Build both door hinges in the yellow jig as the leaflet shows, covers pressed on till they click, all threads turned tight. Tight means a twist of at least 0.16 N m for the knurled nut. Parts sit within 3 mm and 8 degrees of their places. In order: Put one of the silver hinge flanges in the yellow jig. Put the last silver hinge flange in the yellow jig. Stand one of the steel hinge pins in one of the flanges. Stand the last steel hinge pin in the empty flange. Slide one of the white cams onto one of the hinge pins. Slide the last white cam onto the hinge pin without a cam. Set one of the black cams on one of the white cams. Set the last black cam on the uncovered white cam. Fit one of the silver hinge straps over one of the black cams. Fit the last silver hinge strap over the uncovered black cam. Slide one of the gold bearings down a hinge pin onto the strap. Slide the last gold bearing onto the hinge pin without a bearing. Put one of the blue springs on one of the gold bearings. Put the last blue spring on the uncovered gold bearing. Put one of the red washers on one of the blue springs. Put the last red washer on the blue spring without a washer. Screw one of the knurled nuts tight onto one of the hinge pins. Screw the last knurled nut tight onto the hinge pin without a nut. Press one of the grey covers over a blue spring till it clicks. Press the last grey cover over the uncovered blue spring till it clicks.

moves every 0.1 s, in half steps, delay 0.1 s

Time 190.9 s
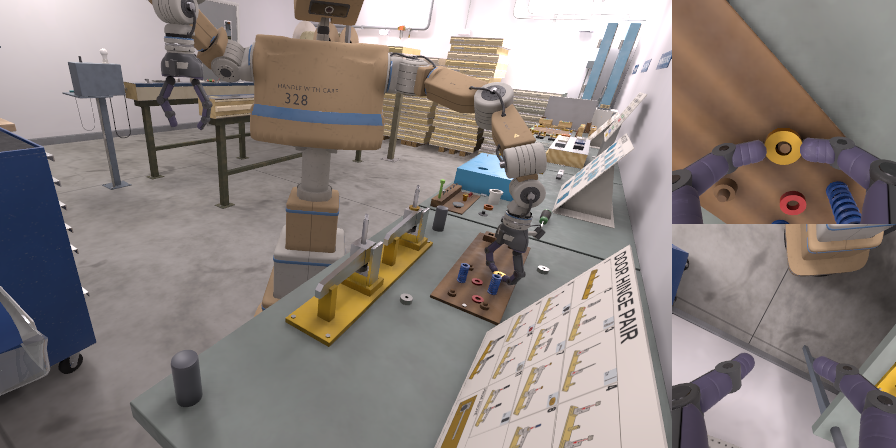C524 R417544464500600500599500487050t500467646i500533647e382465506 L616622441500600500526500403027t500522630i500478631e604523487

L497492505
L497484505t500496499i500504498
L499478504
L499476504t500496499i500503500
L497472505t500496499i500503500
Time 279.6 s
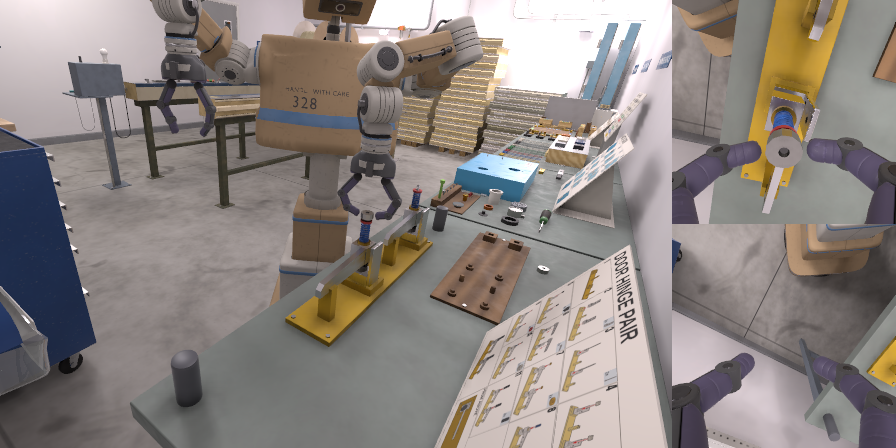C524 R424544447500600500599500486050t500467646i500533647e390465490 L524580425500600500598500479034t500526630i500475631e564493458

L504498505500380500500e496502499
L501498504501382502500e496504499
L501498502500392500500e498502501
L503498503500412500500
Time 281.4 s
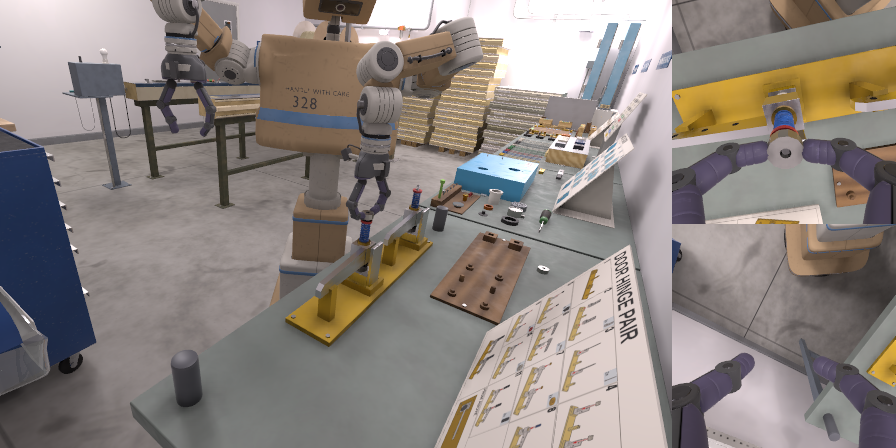C524 R424544447500600500599500486050t500467646i500533647e390465490 L524581425500600499574500567022t500521629i500482630e564493457

L503496503500616500500
L503496501500618500500
L503496501500618500500
L503496503500620500500
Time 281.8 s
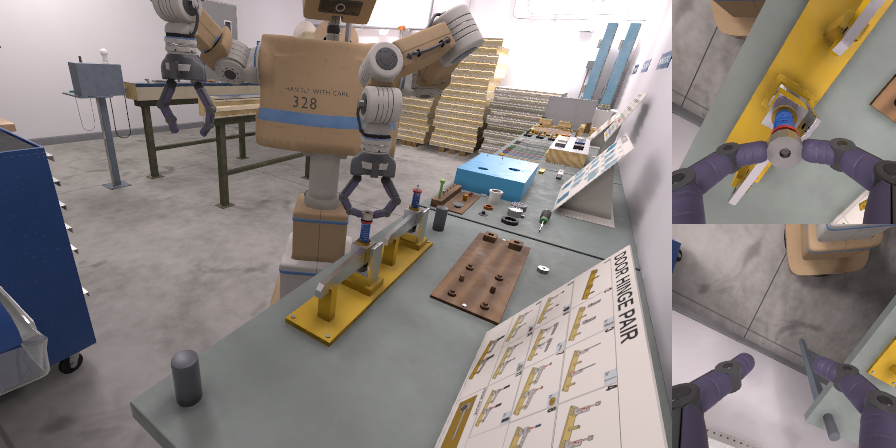C524 R424544448500600500599500486050t500467646i500533647e390465490 L524581425500600500600500490022t500520629i500482630e563488459

L503498503500620500500e493492504
L501498504500620500500
L503496501498618501500e496502499
L503496503498618501500e497506497
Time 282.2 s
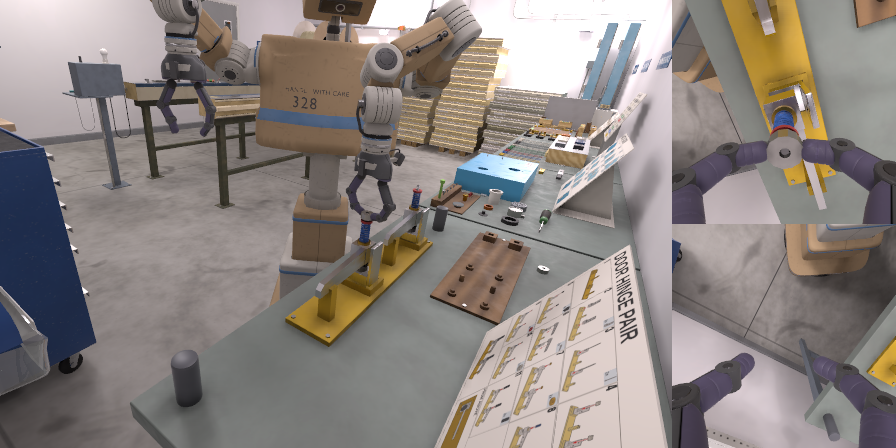C524 R424544448500600500599500486050t500467646i500533647e390465490 L524581425500600500557500418022t500520629i500482630e561485460

L503498503500620500500e499506498
L501498504500618500500e494502500
L501498502500620500500e496504499
L503498501498620501500e499504498
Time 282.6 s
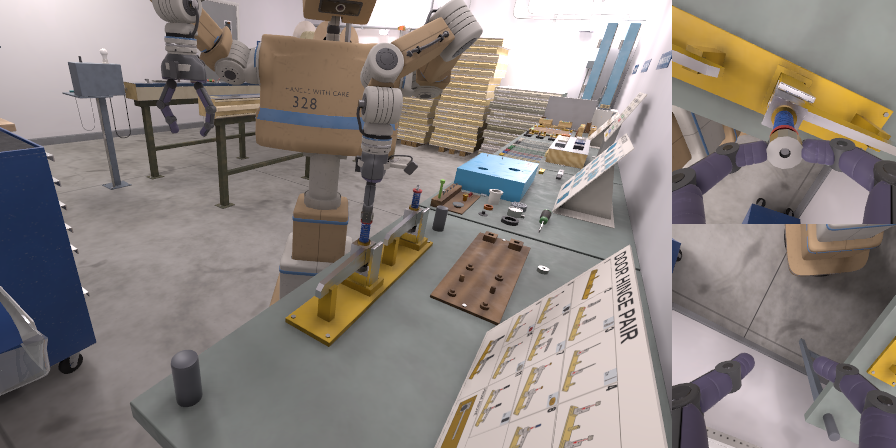C524 R424544448500600500599500486050t500467646i500533647e390465490 L524581425500600500476500403022t500520629i500482630e562485460

L503498503498620501500e497502499
L503498503498618501500e497504499
L501498504500622500500e496504499
L501498502500620500500e493506498
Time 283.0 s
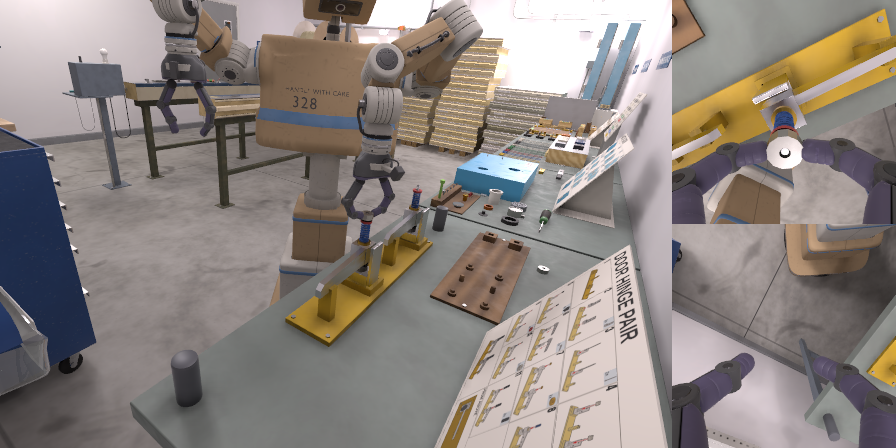C524 R424544448500600500599500486050t500467646i500533647e390465490 L524581425499600500410499457022t500520629i500482630e562485460

L501498502498618501500e496502499
L503498503498618501500e497502499
L503498503500618500500e497504499
L501498504500616500500
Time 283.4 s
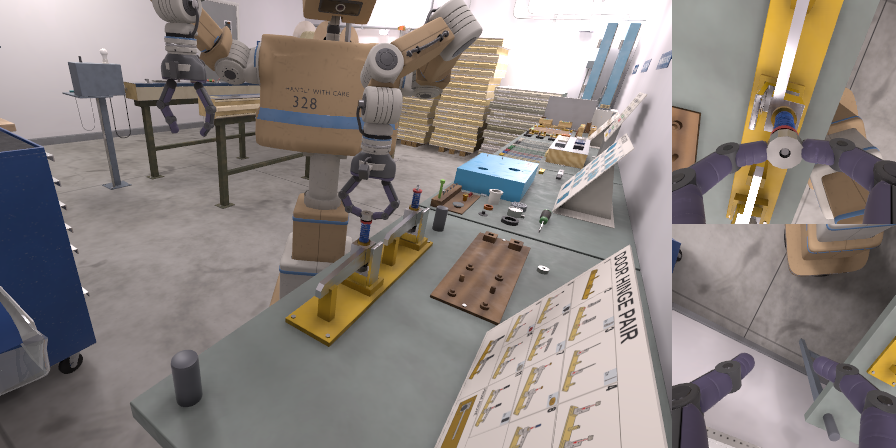C524 R424544448500600500599500486050t500467646i500533647e390465490 L524581425500600499408500540022t500520629i500482630e562485460

L501496504500598500500
L503496503500574500500
L503496501500542500500
hold
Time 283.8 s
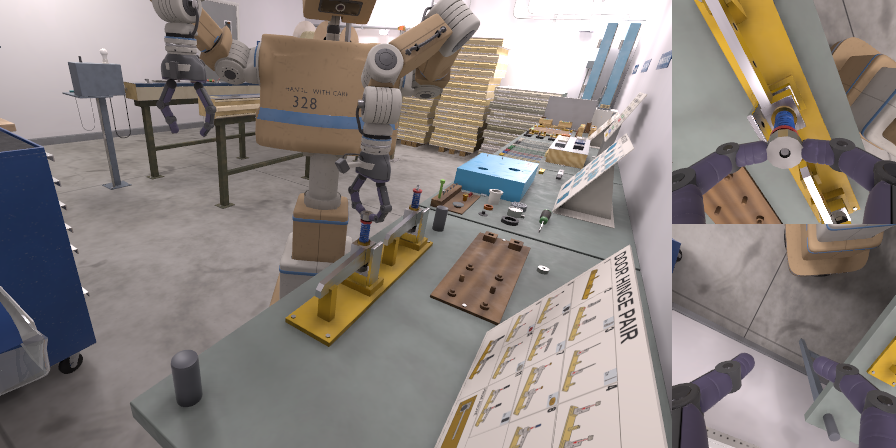C524 R424544447500600500599500486050t500467646i500533647e390465490 L524581425500600500450500587022t500520629i500482630e560483461

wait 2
Lt500493497i500511495
Lt500500501i500501500
Lt500502500i500498500
Lt500504500i500496500
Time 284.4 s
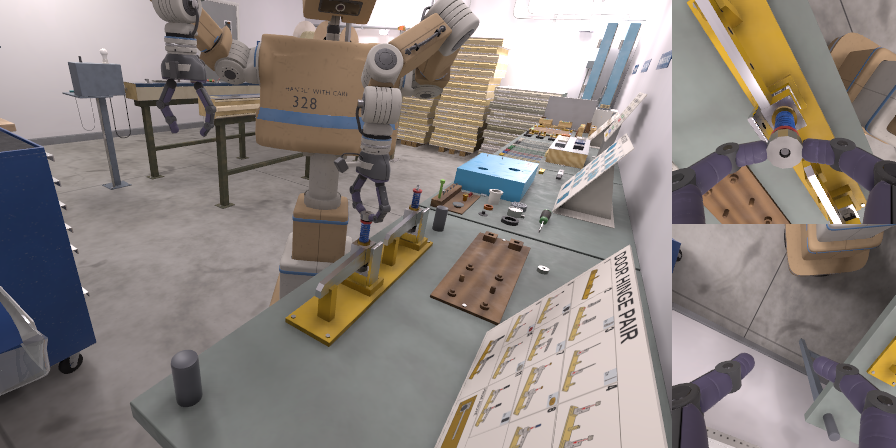C524 R424544448500600500599500486050t500467646i500533647e390465490 L524581425500600500452500588024t500521630i500481631e560483461

Lt500505499i500494499
Lt500505500
Lt500502500i500497500
hold
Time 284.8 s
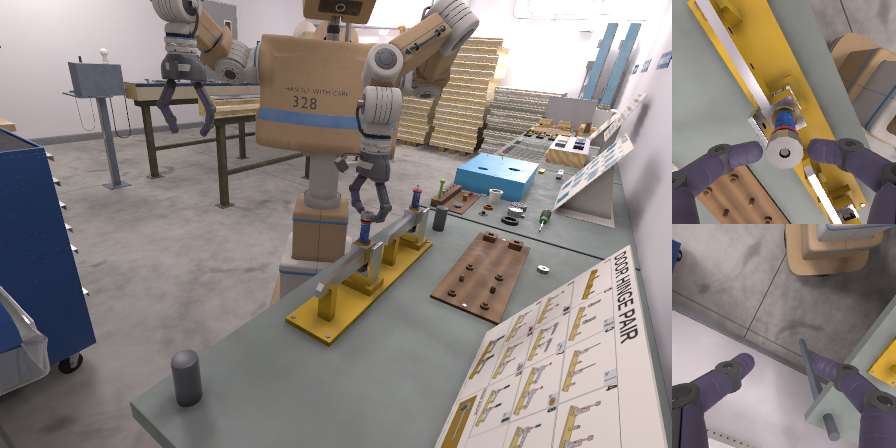C524 R424544447500600500599500486050t500467646i500533647e390465490 L524581425500600500452500588034t500526630i500475630e560483461

L503498503498486501500t500499500
L503498503500462500500
L503498503500430500500
L501500504500402500500
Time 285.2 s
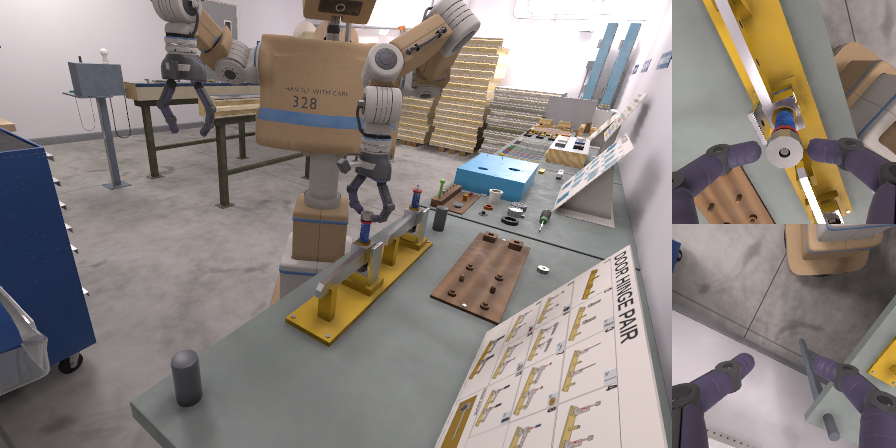C524 R424544448500600500599500486050t500467646i500533647e390465490 L524581425500600500437500577034t500526630i500475631e560483461

L501498504500386500500
L503498503501382502500
L503498503500382500500
L503500503500382500500
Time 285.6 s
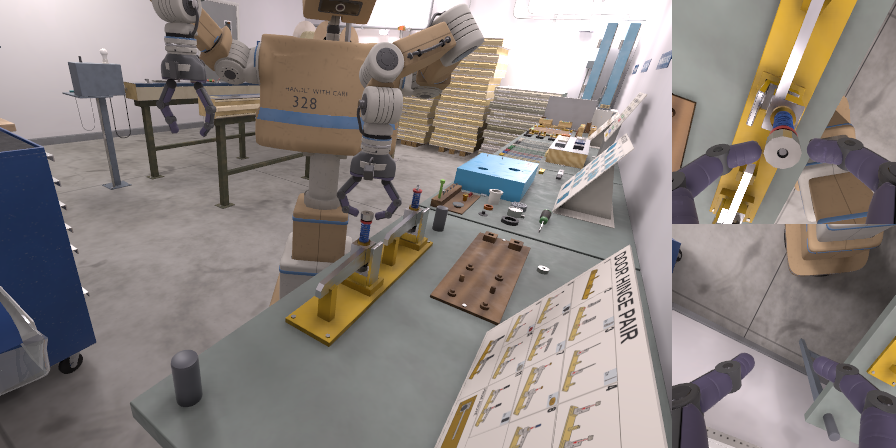C524 R424544447500600500599500486050t500467646i500533647e390465490 L524581425499600500400499507034t500526630i500475631e563488459

L501498504500380500500
L501498504500378500500
L503498503500382500500e497512497
L503498503500380500500e494502500
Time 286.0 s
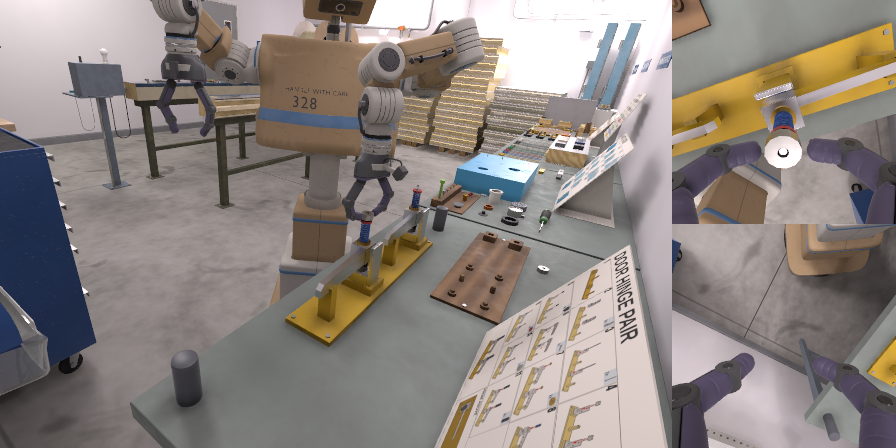C524 R424544448500600500599500486050t500467646i500533647e390465490 L524581425499600499430499429034t500526630i500475631e565493457

L503498503500380500500e494502500
L501498504502380499500e494504500
L501498504503380501500e494500500
L503496501500382500500e494500500
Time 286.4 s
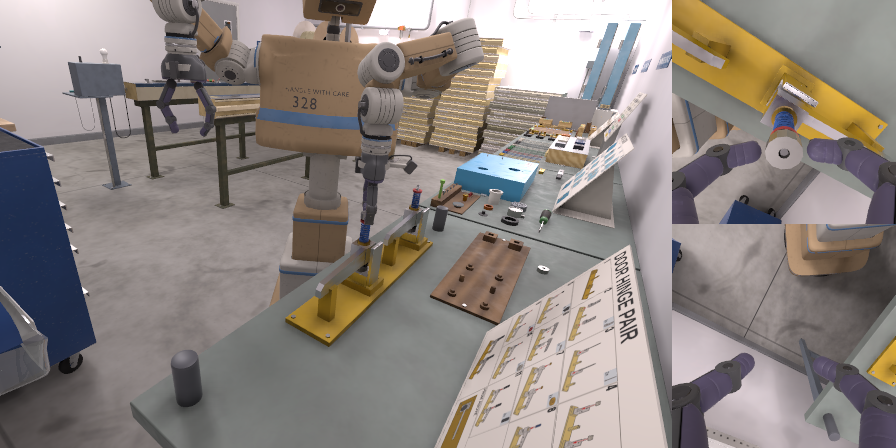C524 R424544448500600500599500486050t500467646i500533647e390465490 L524581425500600500510500400034t500526630i500475631e565493457

L503496501500382500500e497504499
L501498504500382500500e494502500
L503498503500382500500e496498501
L503498503500382500500
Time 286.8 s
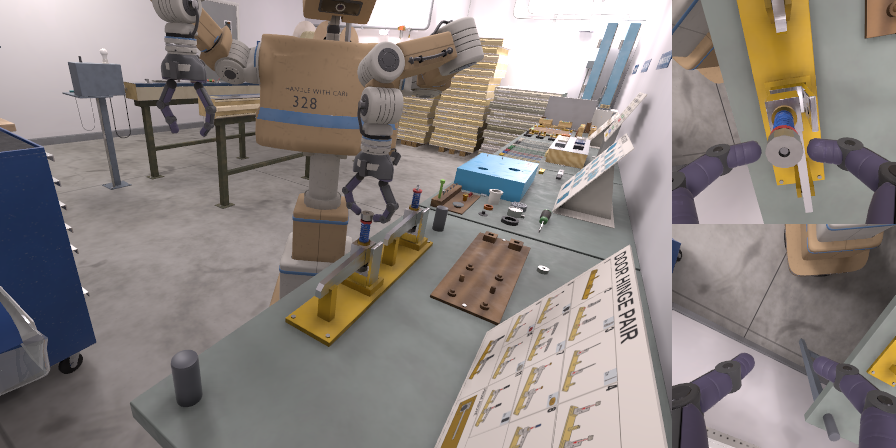C524 R424544448500600500599500486050t500467646i500533647e390465490 L524581425500600500581500442034t500526630i500475631e565493457

L503498503500378500500e497506499
L503498503501378502500e496502499
L501498504501382502500e496500499
L503498503500380500500e494500500
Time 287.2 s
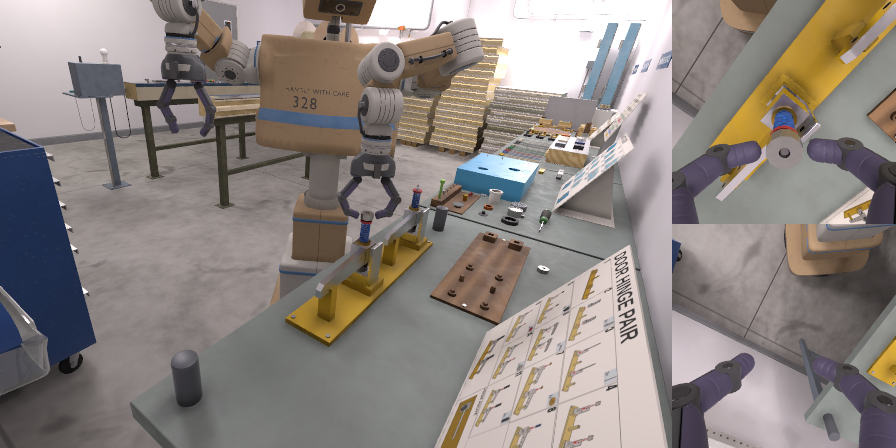C524 R424544447500600500599500486050t500467646i500533647e390465490 L524581425499600500597501524034t500526630i500475631e565493457

L503498503500392500500
L503496503500414500500e496498501
L503498503501442502500
L501498504500474500500
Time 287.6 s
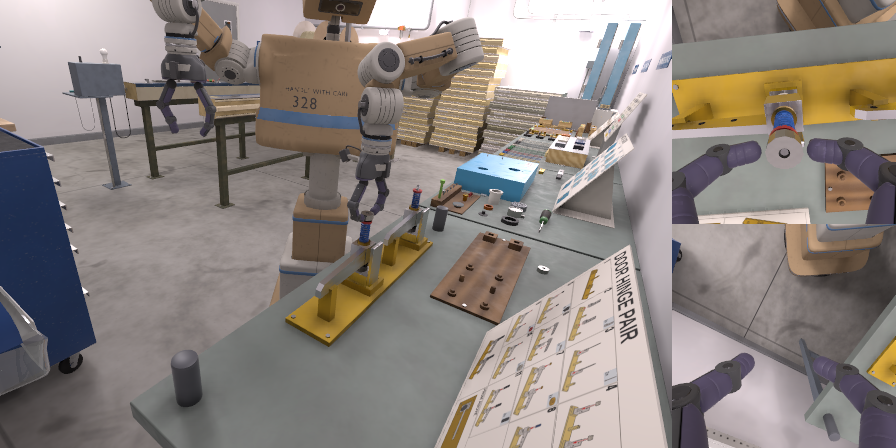C524 R424544447500600500599500486050t500467646i500533647e390465490 L524581425500600500557500582034t500526630i500475631e565493457

hold
hold
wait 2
L505496503
hold
